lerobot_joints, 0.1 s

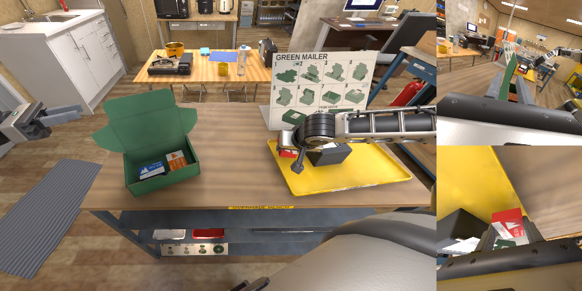R joints 55 88 -85 126 38 -62 88, 372 -411 904, 43 -26 -87, 52 85 0, 54. L joints 61 17 -9 30 106 -101 97, 591 157 1079, 0 -100 0, -99 0 11, 30. Torso joints 464. Base. Head -24 47. Camera 113 -32 1337, 62 -28 -73, -41 -91 0
{"right_j1.pos": 55.0, "right_j2.pos": 88.0, "right_j3.pos": -84.6, "right_j4.pos": 126.3, "right_j5.pos": 37.7, "right_j6.pos": -62.4, "right_j7.pos": 87.7, "right_grip.pos": 49, "left_j1.pos": 60.9, "left_j2.pos": 17.2, "left_j3.pos": -9.1, "left_j4.pos": 29.6, "left_j5.pos": 106.2, "left_j6.pos": -100.5, "left_j7.pos": 96.6, "left_grip.pos": 27, "t1.pos": 464.3, "forward.pos": 0.0, "left.pos": 0.0, "turn_left.pos": 0.0, "pan.pos": -23.9, "tilt.pos": 46.9}

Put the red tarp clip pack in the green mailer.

{"right_j1.pos": 57.0, "right_j2.pos": 89.1, "right_j3.pos": -82.0, "right_j4.pos": 132.0, "right_j5.pos": 40.7, "right_j6.pos": -68.2, "right_j7.pos": 87.9, "right_grip.pos": 40, "left_j1.pos": 60.9, "left_j2.pos": 17.2, "left_j3.pos": -9.1, "left_j4.pos": 29.6, "left_j5.pos": 106.1, "left_j6.pos": -100.5, "left_j7.pos": 96.6, "left_grip.pos": 27, "t1.pos": 464.2, "forward.pos": -0.1, "left.pos": 0.0, "turn_left.pos": 0.0, "pan.pos": -23.9, "tilt.pos": 46.9}
